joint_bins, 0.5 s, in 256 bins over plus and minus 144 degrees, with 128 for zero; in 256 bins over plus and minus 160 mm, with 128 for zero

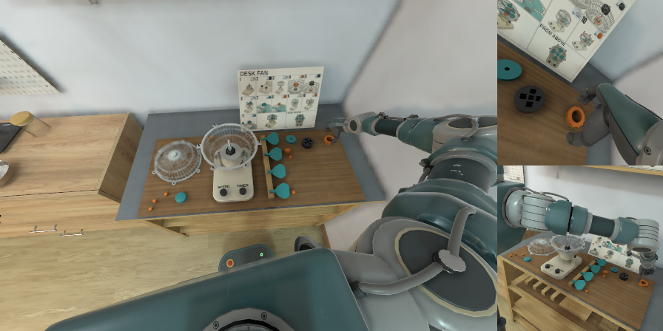R joints 73 67 -116 62 94 -15 14, 549 -548 71, -2 -1 -100, 97 -23 -1, 68, tips 15 5 124, 24 88 125, 6 88 125, -10 40 66, -21 39 60. Torso joints 842. Base. Head -14 60. Camera 118 -22 726, 48 -11 -87, -23 -97 0

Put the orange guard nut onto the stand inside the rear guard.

120 128 138 122 143 126 107 181 128 128 128 128 128 128 128 128 128 128 128 128 128 128 128 127 128 128 128 128 128
